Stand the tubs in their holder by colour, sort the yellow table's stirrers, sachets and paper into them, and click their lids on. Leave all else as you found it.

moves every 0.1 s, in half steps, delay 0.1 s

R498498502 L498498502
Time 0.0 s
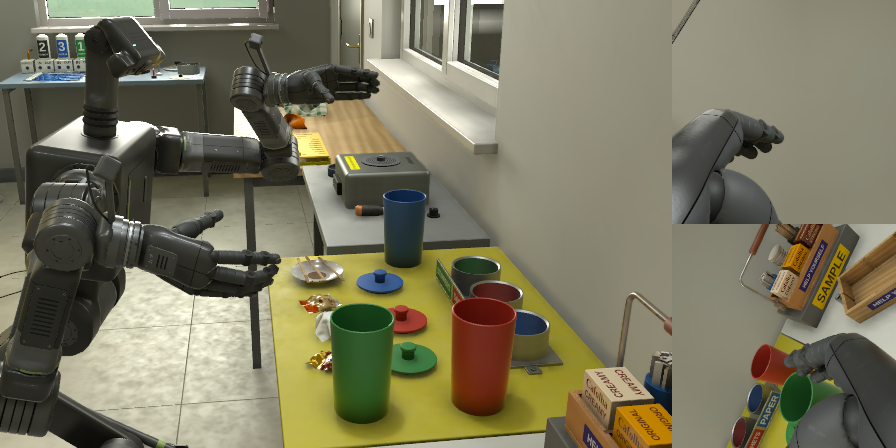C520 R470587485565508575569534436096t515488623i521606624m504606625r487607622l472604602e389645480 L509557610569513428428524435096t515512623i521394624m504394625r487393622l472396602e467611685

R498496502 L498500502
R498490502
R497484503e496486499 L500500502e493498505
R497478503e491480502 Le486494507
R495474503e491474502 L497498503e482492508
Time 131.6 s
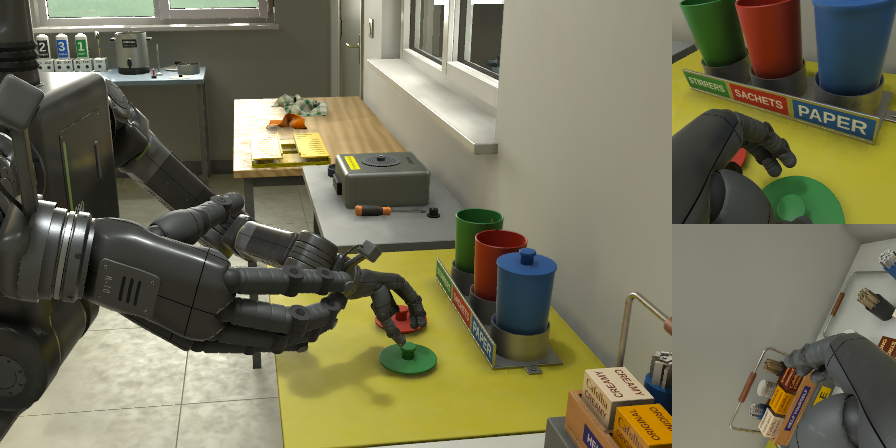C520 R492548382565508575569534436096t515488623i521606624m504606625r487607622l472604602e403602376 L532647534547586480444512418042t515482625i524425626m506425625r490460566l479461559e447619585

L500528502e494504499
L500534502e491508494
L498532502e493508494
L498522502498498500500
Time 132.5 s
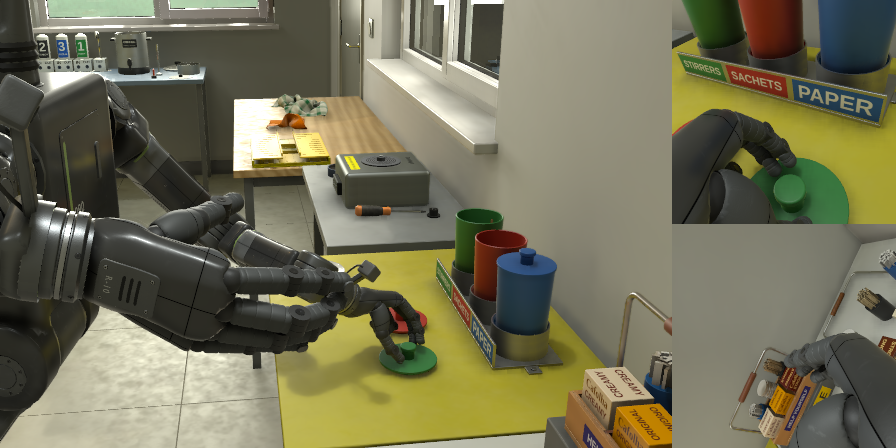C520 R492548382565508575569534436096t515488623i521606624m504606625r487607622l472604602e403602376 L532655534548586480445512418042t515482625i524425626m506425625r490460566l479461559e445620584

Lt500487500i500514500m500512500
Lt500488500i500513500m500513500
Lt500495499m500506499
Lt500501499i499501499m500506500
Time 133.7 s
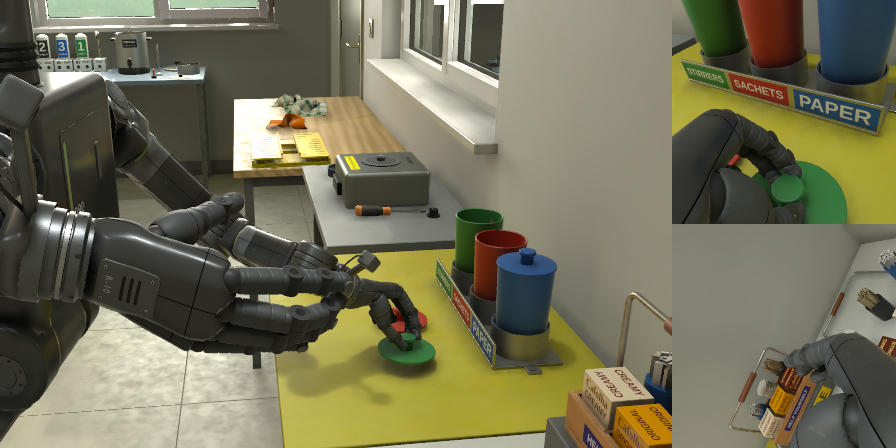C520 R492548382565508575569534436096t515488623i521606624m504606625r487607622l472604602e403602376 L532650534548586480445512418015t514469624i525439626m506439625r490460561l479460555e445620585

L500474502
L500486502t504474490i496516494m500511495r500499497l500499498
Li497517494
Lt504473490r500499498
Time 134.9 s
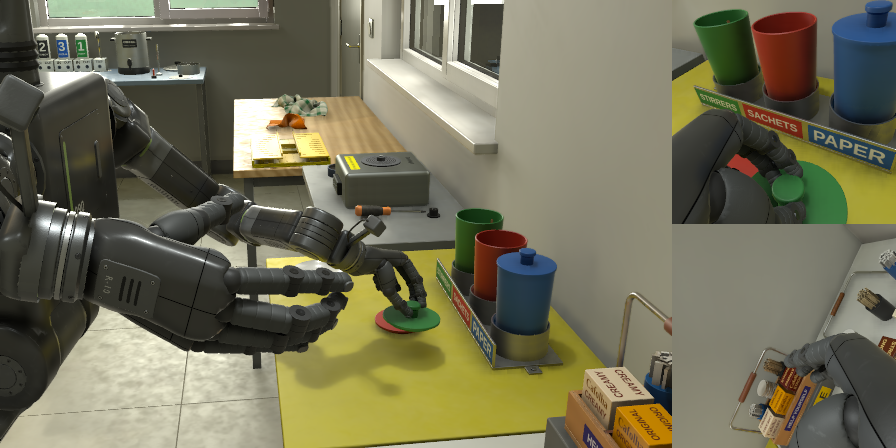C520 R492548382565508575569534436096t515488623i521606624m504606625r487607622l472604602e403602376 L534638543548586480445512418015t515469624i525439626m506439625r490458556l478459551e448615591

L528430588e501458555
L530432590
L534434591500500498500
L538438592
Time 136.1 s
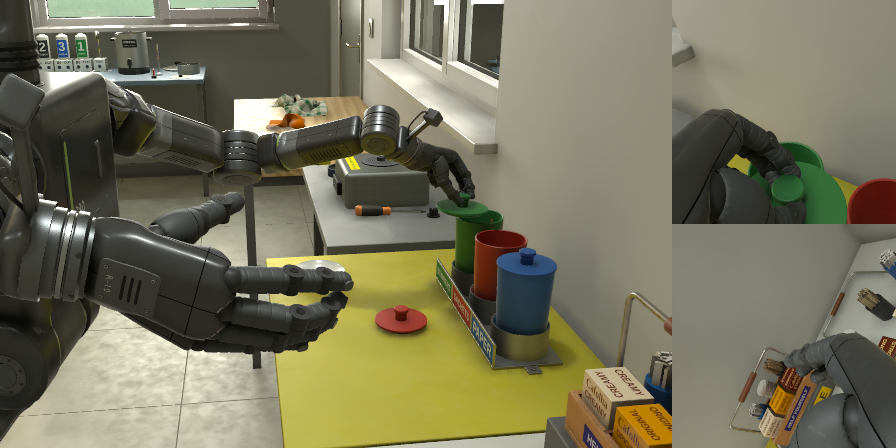C520 R492548382565508575569534436096t515488623i521606624m504606625r487607622l472604602e403602376 L565608599550584481445514417015t515469624i523438626m505440624r490457556l478459551e452592610

L550504554
L530522531
L512532513502500498500
L503530505
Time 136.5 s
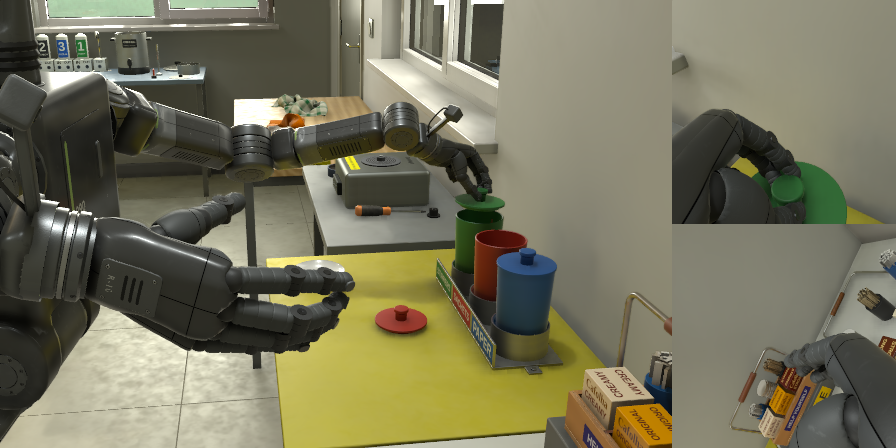C520 R492548382565508575569534436096t515488623i521606624m504606625r487607622l472604602e403602376 L574610608551584481445514417015t515469624i523438626m506439625r490457556l478459551e458588606

L500524500
L498520498
L498522500
L498524502
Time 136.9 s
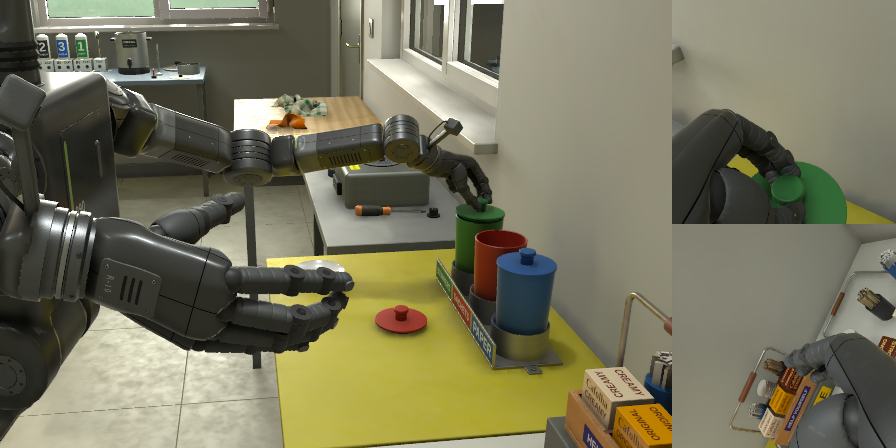C520 R492548382565508575569534436096t515488623i521606624m504606625r487607622l472604602e403602376 L574615608551584482445515418015t515469624i523438626m506439625r490457556l478459551e458590605

L500526502
L498534502
L500544502
L500552502
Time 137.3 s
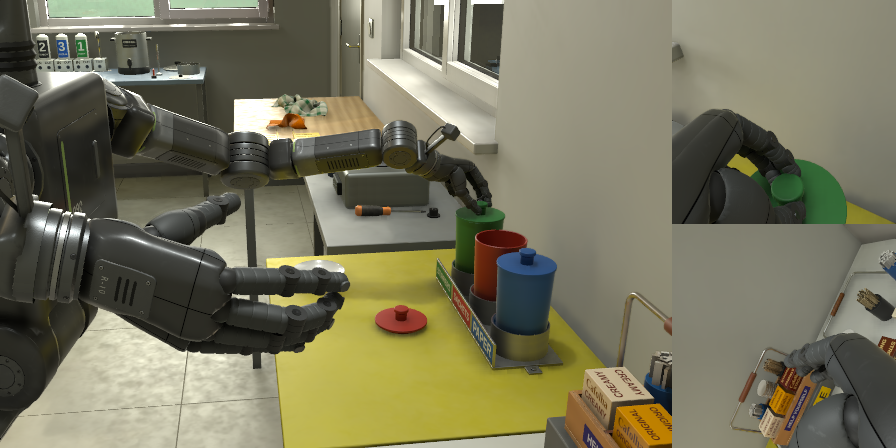C520 R491548381565508575569534437096t515488623i521606624m504606625r487607622l472604602e403602376 L574616608553583482446517418015t515468624i524438626m506439624r490457556l478459551e457592605

L500554502
hold
L502552502
hold
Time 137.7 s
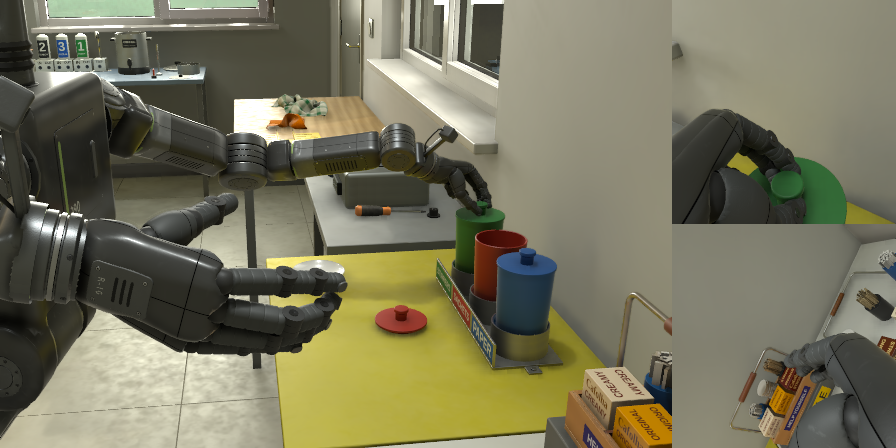C520 R491548381565508575570534437096t515488623i521606624m504606625r487607622l472604602e403602376 L574617608554582481445517418014t517467623i524436627m506438624r490457556l478459551e457593604

hold
L502538502t501480493i498515495m499510497
L502524502t500493498i499505499m500503499e500496502
L502512502t500501500i500499500m500499500
L502504502t500501500i499499500
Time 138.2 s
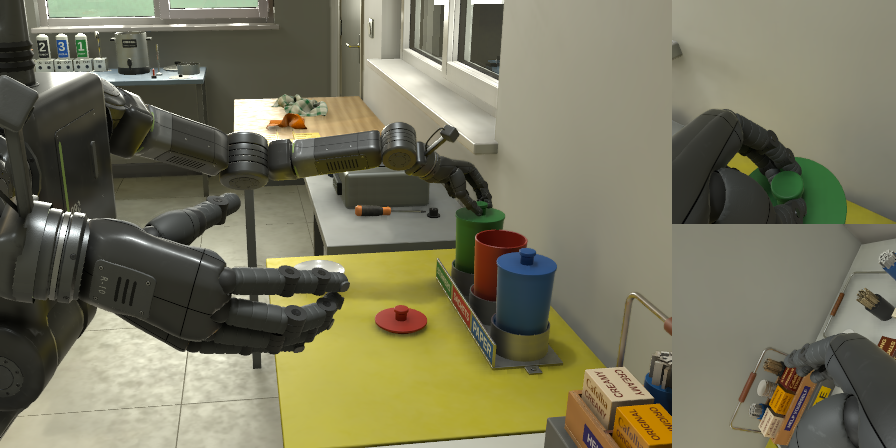C520 R491548382565508575569534436096t515488623i521606624m504606625r487607622l472604602e403602376 L574617608553583481445516418015t517467623i524436627m506438624r490457556l478459551e457592604

L500500502t500502500i499498499m500498500
L500496500t499502500i500498499m500497500
L500488500t499506500i500493499m500494500r500501501l500501501
L500478500t498514501i500488499m500488501r500500503l501502503
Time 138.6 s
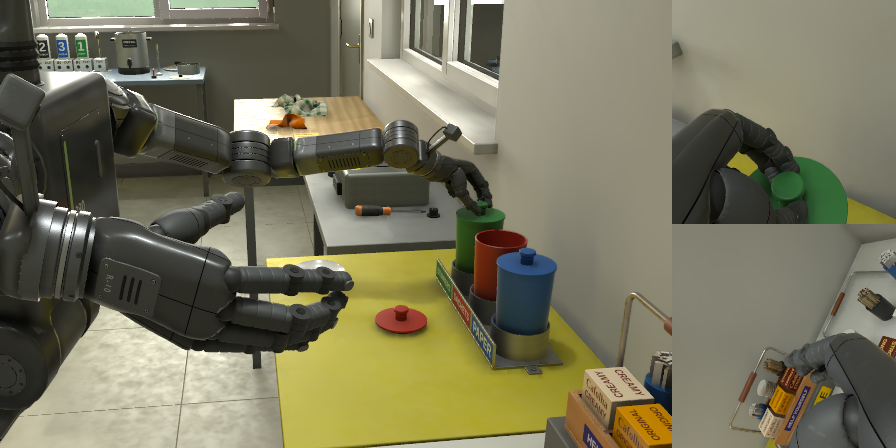C520 R492548382565508575569534436096t515488623i521606624m504606625r487607622l472604602e403602376 L574617608551584482445515418021t517470623i524433626m506435624r490457556l478459551e457591605

L493460496t499513501i500491500m500491502r500501504l501502505
L481448486t499507501i500496500m500495501r500503504
L455460462t500501500r500502504
L431490440t500499500i500501500r500502504l500500502
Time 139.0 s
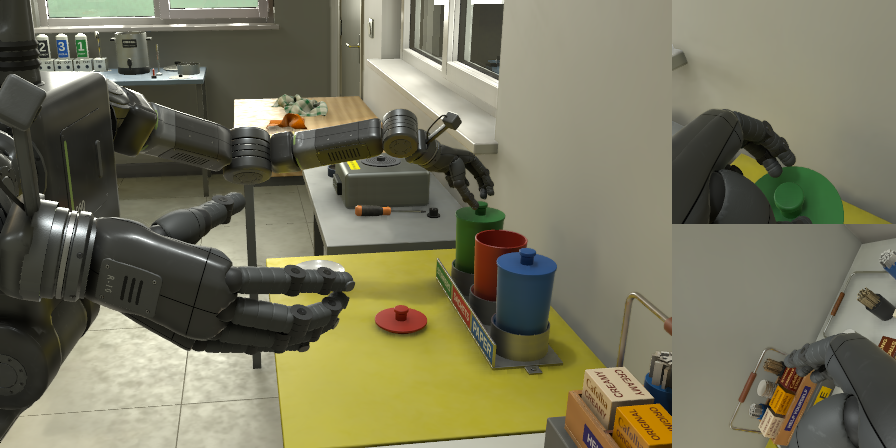C520 R492548382565508575569534436096t515488623i521606624m504606625r487607622l472604602e403602376 L572608606551584482446515418043t515483624i524423626m507425625r490460561l479461556e455590608

L421520430500500502500r500500502e455528527
L423538431i500501500r500500502l500500502e457528521
L426556435499500504500r500500502
L433566439r500500502l501500502
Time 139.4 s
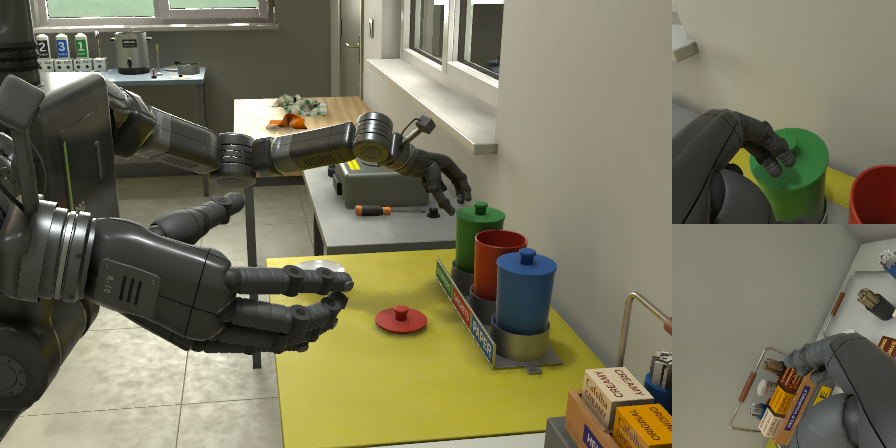C520 R492548382565508575569534437096t515488623i521606624m504606625r487607622l472604602e403602376 L558612594551584482446515417042t515482624i524424626m507425625r490460564l478461558e448594612

L436576444499502504500
L440580444499502504500
L443582449
L447582452497500503500e471534492
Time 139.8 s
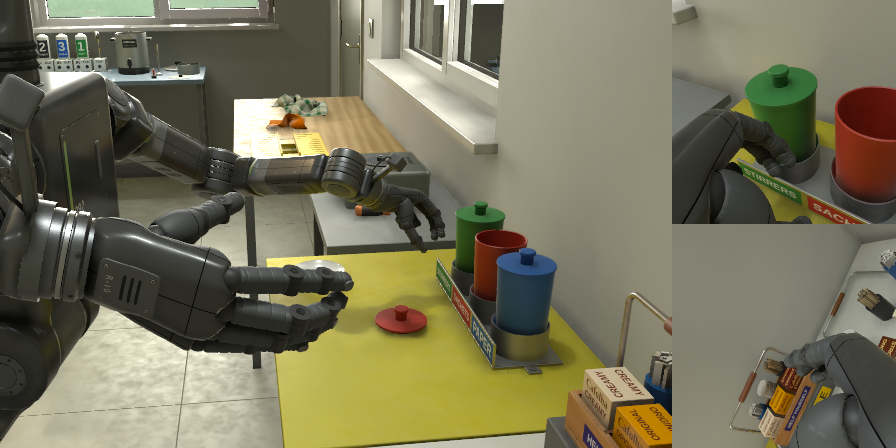C520 R492548382565508575569534436096t515488623i521606624m504606625r487607622l472604602e403602376 L543629580549585482445514418042t515482624i524425626m507425625r490460566l479461559e439604611

L452578457e475530491
L460566465
L471548473
L483530484
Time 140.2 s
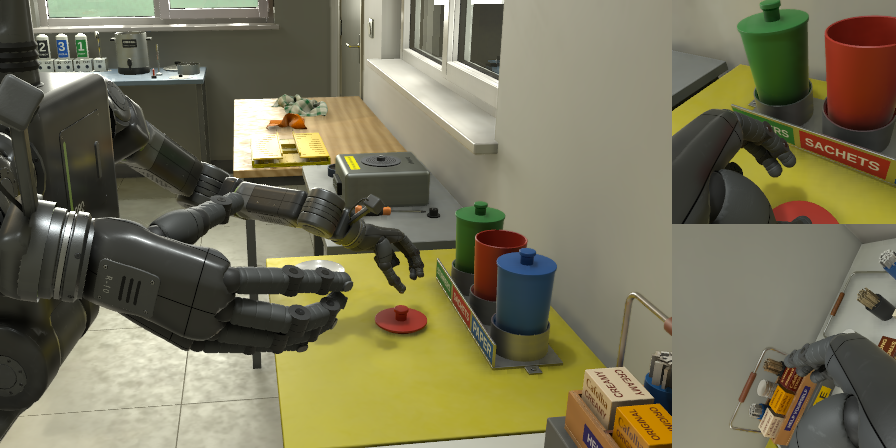C520 R492548382565508575569534436096t515488623i521606624m504606625r487607622l472604602e403602376 L534642572548586481445512417042t515482624i524425626m507425625r490460566l479461559e435609610

L491516492
hold
hold
hold
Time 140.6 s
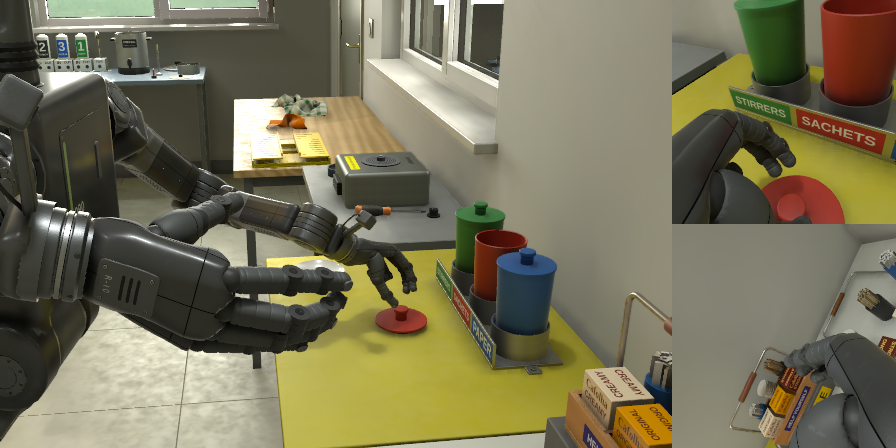C520 R492548382565508575569534436096t515488623i521606624m504606625r487607622l472604602e403602376 L532647569548586481445512417042t515482624i524425626m507425625r490460566l479461559e433611608

L501508504
L501518504
L500530502500500502500
L500536502
L500530502
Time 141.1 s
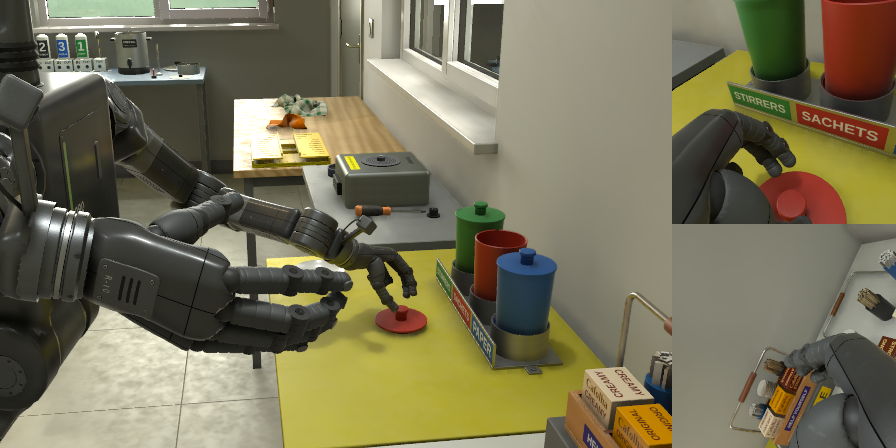C520 R492548382565508575569534436096t515488623i521606624m504606625r487607622l472604602e403602376 L532650570547586481445512417042t515482624i524425626m507425625r490460566l479461559e433612608

L502522502
hold
L500504502
hold
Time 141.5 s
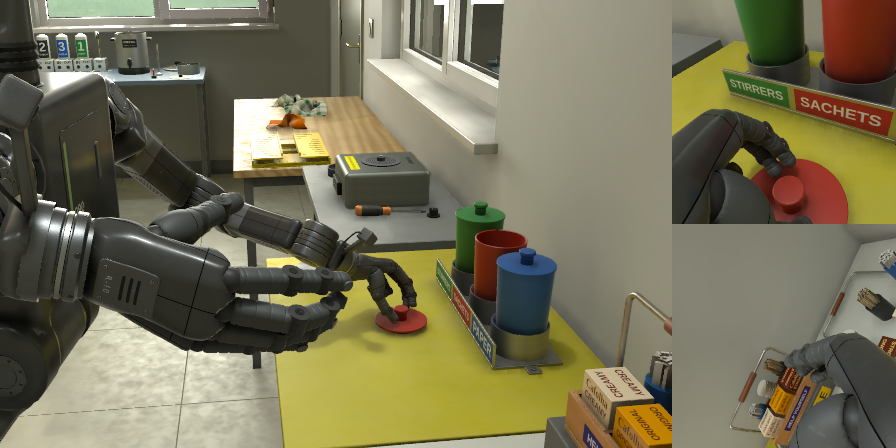C520 R492548382565508575569534436096t515488623i521606624m504606625r487607622l472604602e403602376 L532655570547586481445512418042t515482624i524425626m507425625r490460566l479461559e432614606

L500500502
hold
Lt500495500i500506500m500505500
Lt500489500i500512500m500511500
Lt500489500i500513500m500511500
Lt500490500i500512500m500512500
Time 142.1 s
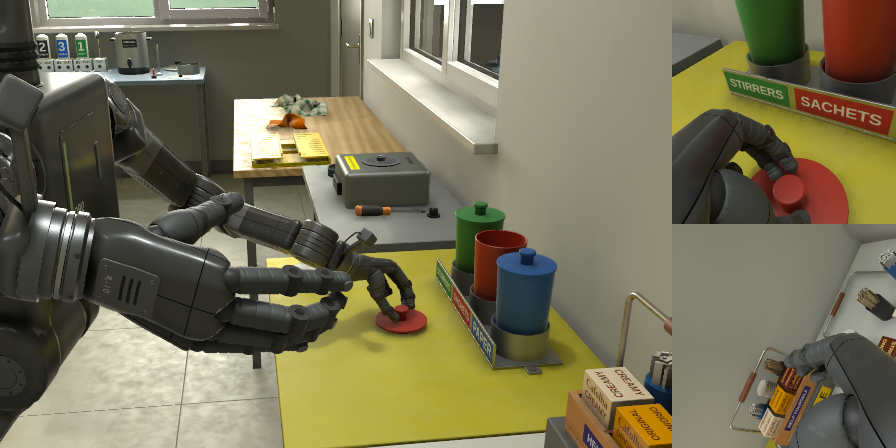C520 R492548382565508575569534436096t515488623i521606624m504606625r487607622l472604602e403602376 L532655570547586481445512417027t515475624i524433626m507433625r490460566l479461559e432614606

Li500504500m500505500
Lt500499500m500500499
Lt501489496i498507497m499503497r500499499l500500499
Lt502478492i498513495m499509495r500500497l500500497
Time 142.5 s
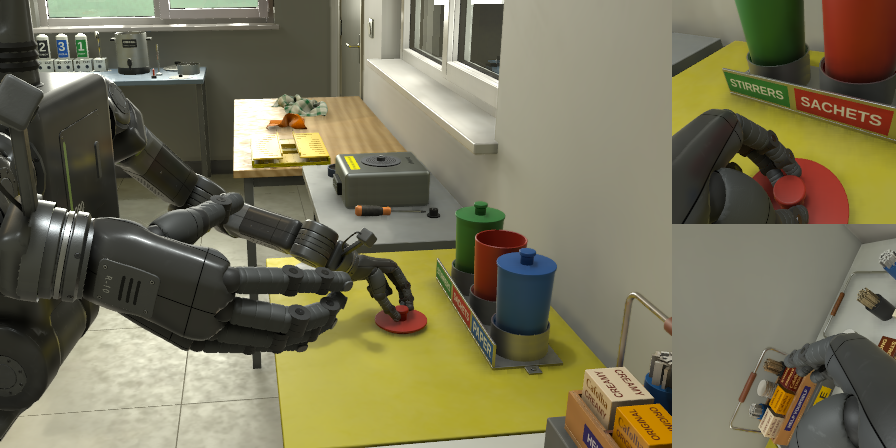C520 R492548382565508575569534436096t515488623i521606624m504606625r487607622l472604602e403602376 L532655570547586481445512417020t515472625i524437626m507437625r490460566l479461559e432614606

Lt503472489i497516494m499512495
Lt503475490r500500497l501499497
L500494502t504475491i497516494r500500497
L500484502r500500497l501499498
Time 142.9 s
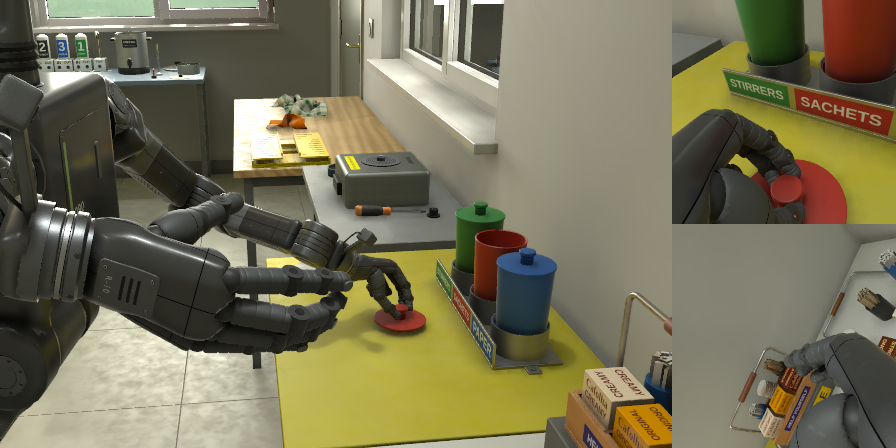C520 R492548382565508575569534436096t515488623i521606624m504606625r487607622l472604602e403602376 L532655570547586481445512417015t515469623i524438626m505439624r490460562l479460556e432614606

L502470502r500500497l500500498e508486510
L502460500
L502458500r500499497l500500498
L500468502
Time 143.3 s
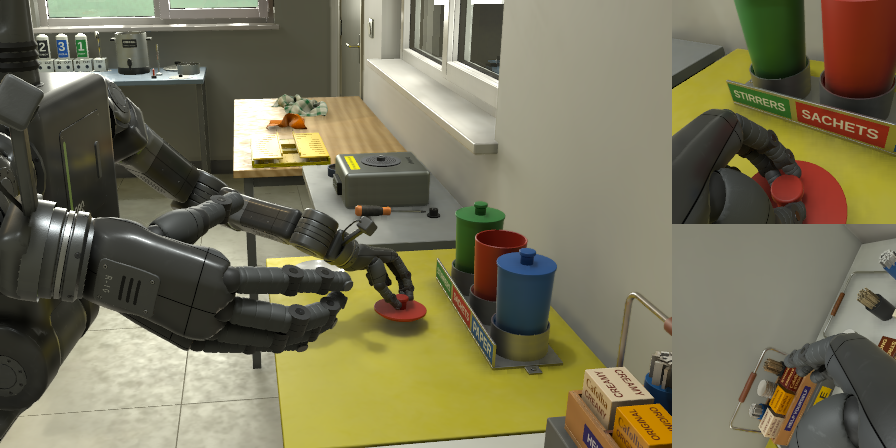C520 R492548382565508575569534436096t515488623i521606624m504606625r487607622l472604602e403602376 L532649570547586481445512417015t515469624i524438626m505439624r490460559l479460554e433612608

L500480502
L500490502r500499499l500499499
hold
hold
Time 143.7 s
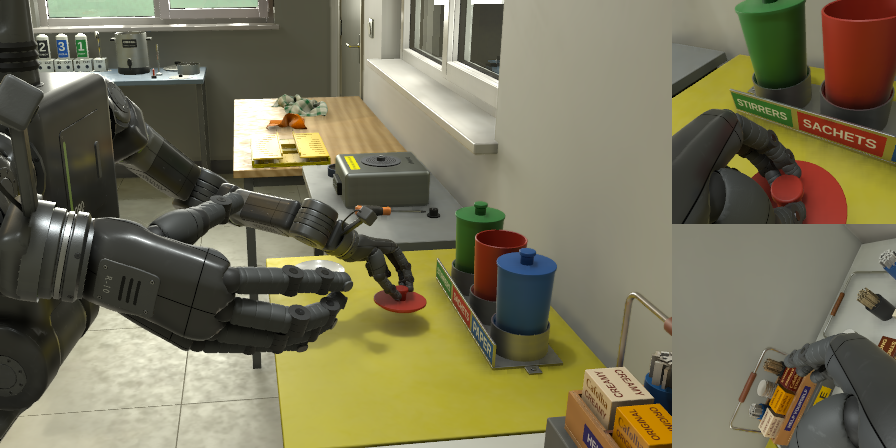C520 R492548382565508575569534436096t515488623i521606624m504606625r487607622l472604602e403602376 L532645570547586481445512417015t515469624i524438626m505439624r490459557l478459552e434611609

Lt503475490r499499499l500499499
L502498500
L504484501
L508466502
L515438505502500498500
L523418505e531472507
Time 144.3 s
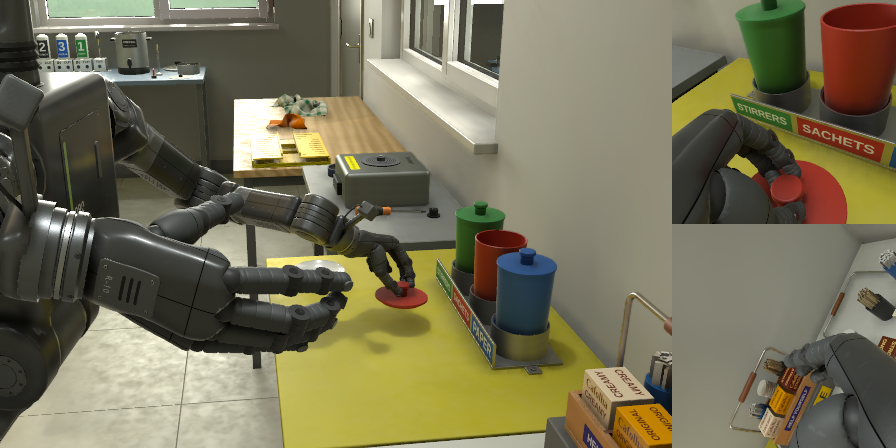C520 R492548382565508575569534436096t515488623i521606624m504606625r487607622l472604602e403602376 L532642570547586481445512417015t515469623i524438626m505439624r490458556l478458551e435610609

L532402505
L542398507502500498500
L556406508503500497500
L571416511
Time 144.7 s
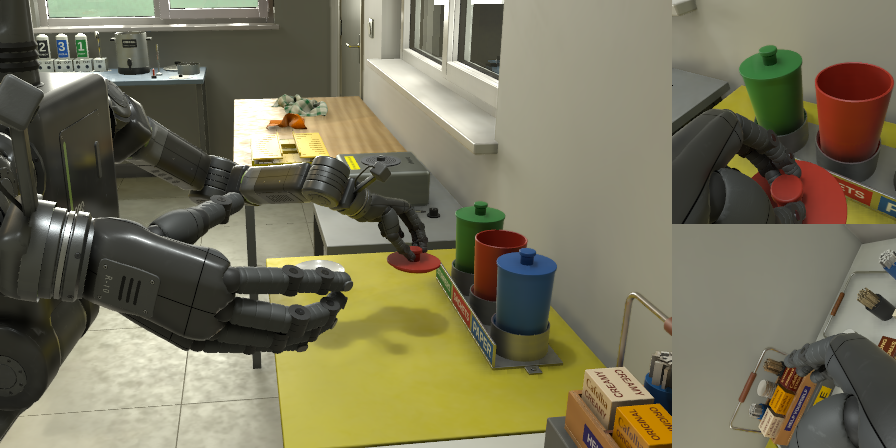C520 R492548382565508575569534436096t515488623i521606624m504606625r487607622l472604602e403602376 L539623571548586482445514418015t515469623i524438626m505439624r490458556l478458551e443604609

L587434512501500496500e562464470
L597452514
L605472516503500497500
L605486516
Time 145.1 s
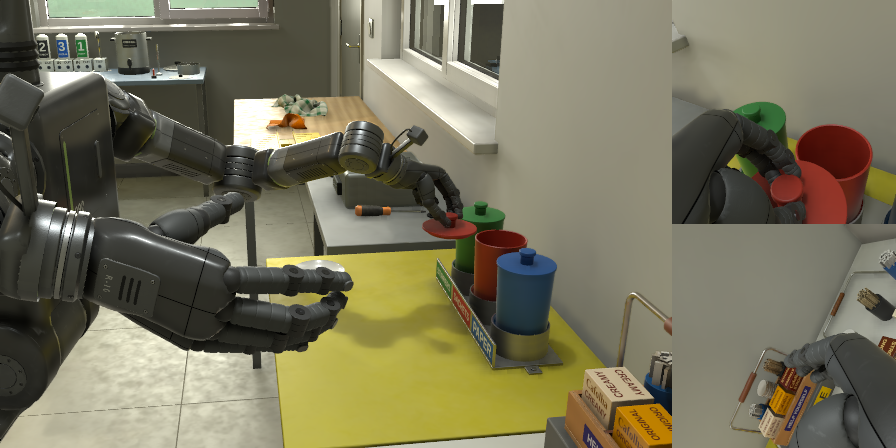C520 R492548382565508575569534436096t515488623i521606624m504606625r487607622l472604602e403602376 L556609573550585483445516418015t515469623i524438626m505439624r490458556l478458551e455597603

L595496514
L578504510501500496500
L545518508
L521530507500500498500
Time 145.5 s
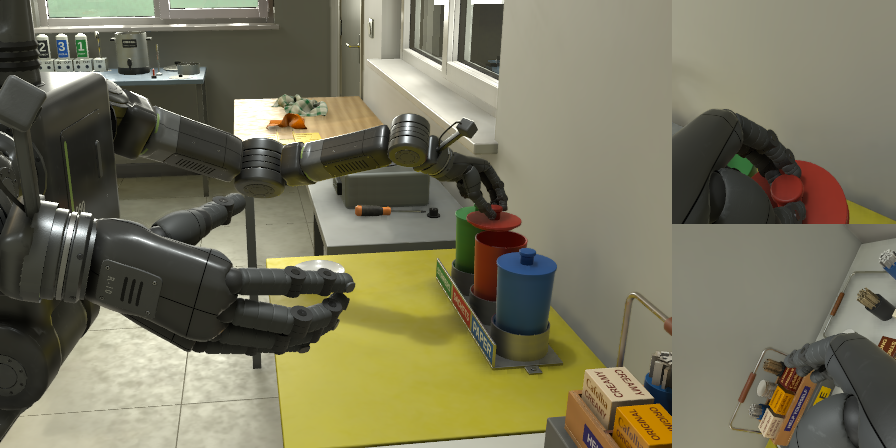C520 R492548382565508575569534436096t515488623i521606624m504606625r487607622l472604602e403602376 L577608576551585484445517418015t515469623i524438626m505439624r490458556l478458551e467591590

L505532505e498506498
L499526504i497517494r500499500e498506502
L497520503e496506501
L498522502
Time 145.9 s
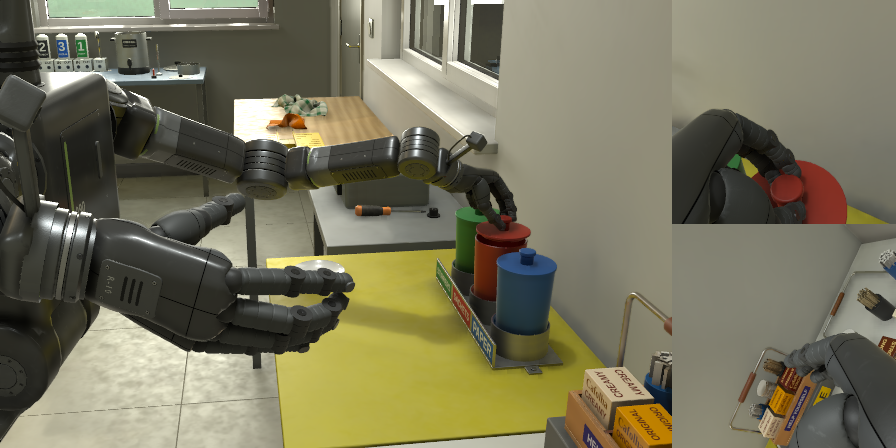C520 R492548382565508575569534436096t515488623i521606624m504606625r487607622l472604602e403602376 L579613576551585484445518418015t515469623i524438626m505439624r490458556l478458551e467592590

L498522502
L498526502
L498532502
L500540502
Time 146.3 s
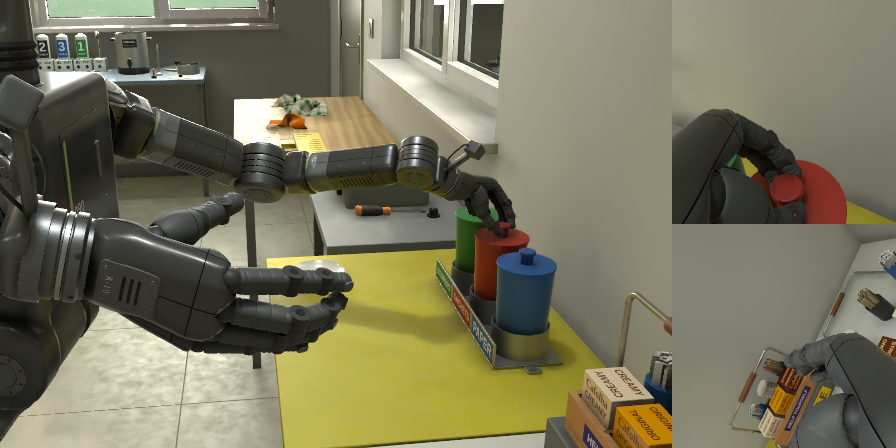C520 R492548382565508575569534437096t515488623i521606624m504606625r487607622l472604602e403602376 L578616576552584484445518418015t515469623i524439626m505439624r490457556l478458551e466594590

L502546500t501477491m500510496
L502554502t501476491i497515495m500511496
L502554502
hold
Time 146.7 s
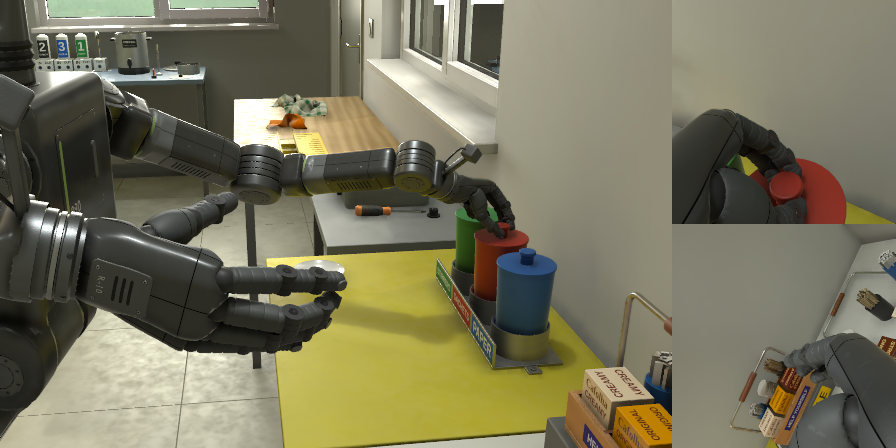C520 R491548381565508575570534437096t515488623i521606624m504606625r487607622l472604602e403602376 L578617576554583484445519418014t518467623i525438626m506438624r490457556l478458551e466595590

hold
L503538503t500488496i498508497m500506498
L503524503t499500500i500500501m500501500
L503514503t500501500i500499500m500499500
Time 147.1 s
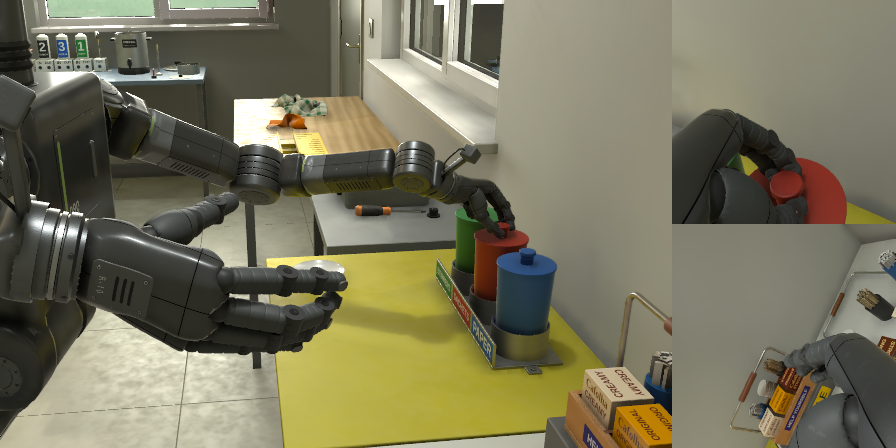C520 R491548382565508575569534436096t515488623i521606624m504606625r487607622l472604602e403602376 L578617576553583484445519419014t518467623i525437626m506438623r490457556l478458551e466595589

L504504501t500502501i500499500m500499501
L502498500t500502500i500498499m500498500
L502496500t499503500i500497499m500497500
L500490500t498511501i499489499m500490501r500501502l501502502
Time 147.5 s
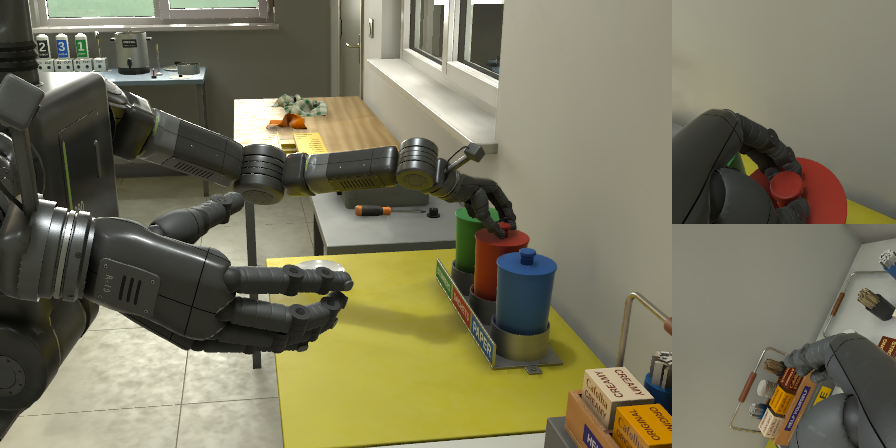C520 R492548382565508575569534436096t515488623i521606624m504606625r487607622l472604602e403602376 L579617576551584484445518418018t519469623i525435626m507436624r490457556l478458551e466594589

L498478502t497519502i499486500m500484502r500502506l500501503
L492456500t497520501i499484499m500482501r500501505l501502506e503484513
L482440500t498512501i499490500m500489501l500500504e500480520
L453434498r500500502l500500502
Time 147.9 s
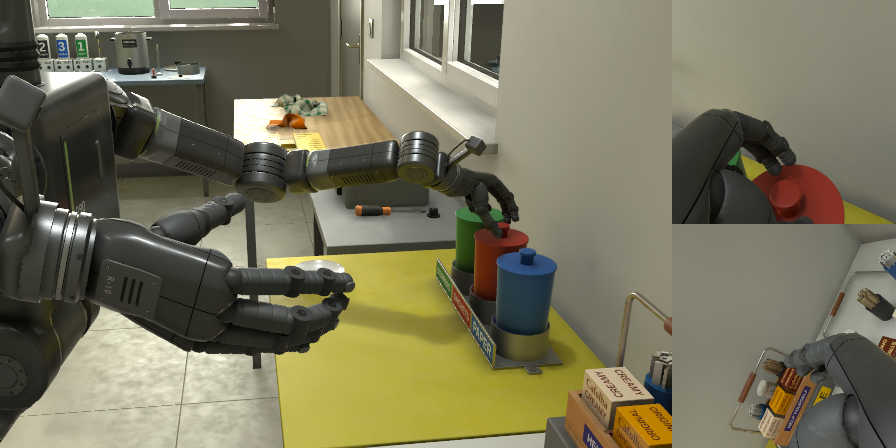C520 R492548382565508575569534436096t515488623i521606624m504606625r487607622l472604602e403602376 L578613576551584484445518418051t516486624i524421626m507421625r490459561l478460554e467593590

L423440496r500500502l500500502
L403452494r500500502
L400458491r500500502
L408464491r500500502l500500501e464502544
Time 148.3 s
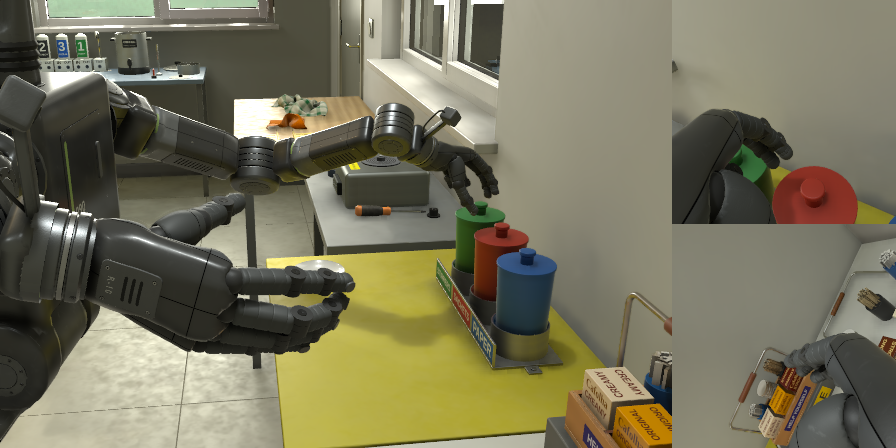C520 R492548382565508576569534437096t515488623i521606624m504606625r487607622l472604602e403602376 L565600574552584484445518418061t515491625i524415626m507416626r490459563l478460558e461593599

L422470494e472496537
L444480496r500501501
L464488498r500501501l501501501
L482494500
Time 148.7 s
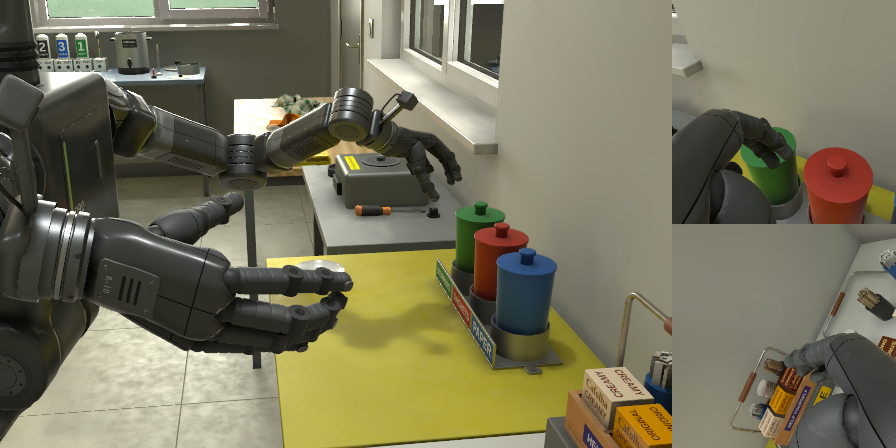C520 R492548382565508575569534437096t515488623i521606624m504606625r487607622l472604602e403602376 L549594573552584484445518418061t515491625i524415626m507416626r490459565l478460559e455593606

L494498501
hold
hold
hold
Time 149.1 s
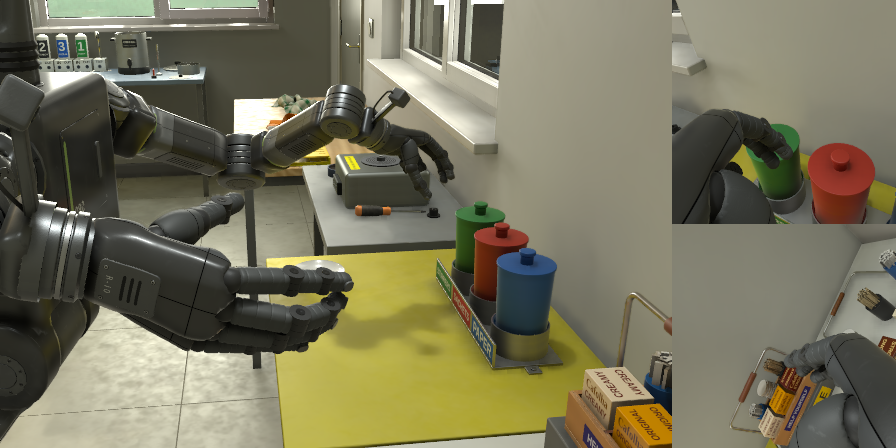C520 R492548382565508575569534436096t515488623i521606624m504606625r487607622l472604602e403602376 L546593572551584484445518418061t515491625i524415626m507416626r490460566l479461560e455593607

hold
hold
hold
hold
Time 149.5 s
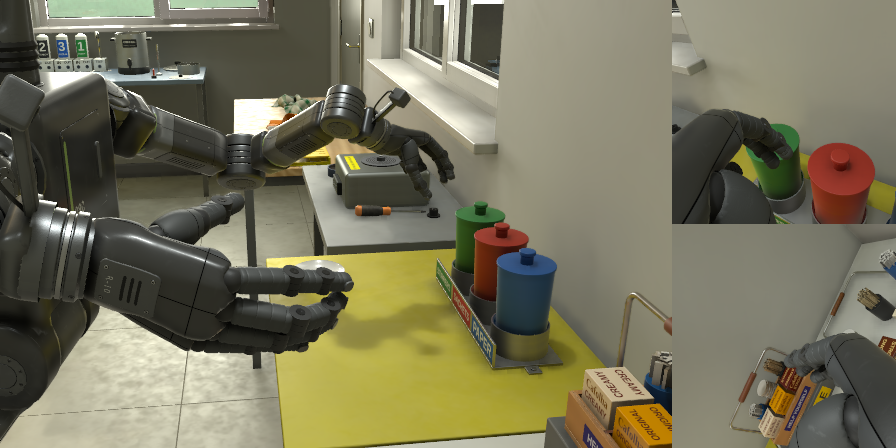C520 R492548382565508575569534436096t515488623i521606624m504606625r487607622l472604602e403602376 L546593572551584484445518418061t515491625i524415626m507416626r490460566l479461560e455593607

hold
hold
hold
hold
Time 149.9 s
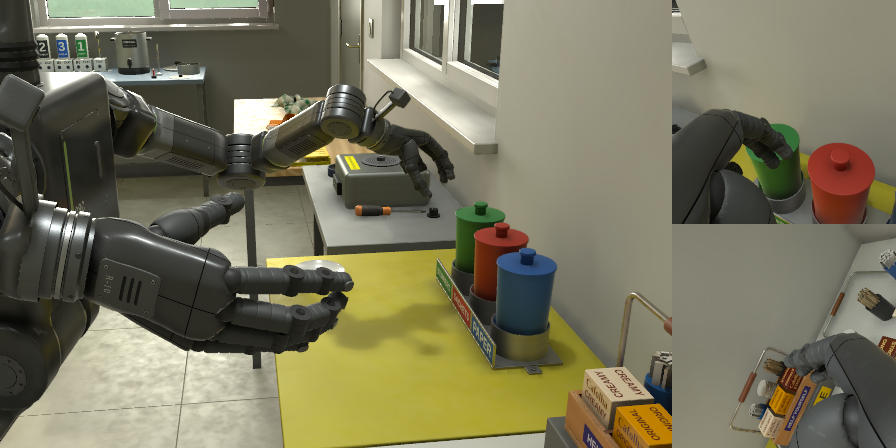C520 R492548382565508575569534436096t515488623i521606624m504606625r487607622l472604602e403602376 L546593572551584484445518418061t515491625i524415626m507416626r490460566l479461560e455593607

done
